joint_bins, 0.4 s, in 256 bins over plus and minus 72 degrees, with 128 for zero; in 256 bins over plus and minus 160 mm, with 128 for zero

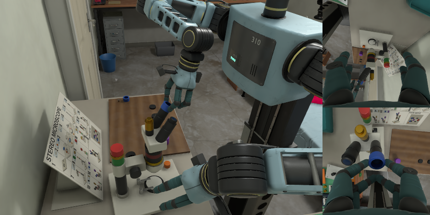R joints 106 20 -96 124 -92 87 19, 353 -10 361, 26 -4 -97, -10 -100 1, 27, tips 19 -20 130, 19 23 132, -19 4 126, -19 -5 126. L joints 113 80 -118 107 -58 68 26, 443 275 347, 6 -54 -84, 99 12 0, 112, tips 19 66 131, 19 -66 131, -19 -66 131, -19 66 131. Torso joints 856. Base. Camera 623 567 811, -29 -75 -59, -93 36 1

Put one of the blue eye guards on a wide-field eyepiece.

127 128 127 127 127 127 127 29 128 127 129 129 128 127 128 128 128 128 128 128 128 127 128 127 129 128 128 255 128 128 128 128 128 128 128 128 128 128 128 128 128 128 128 128
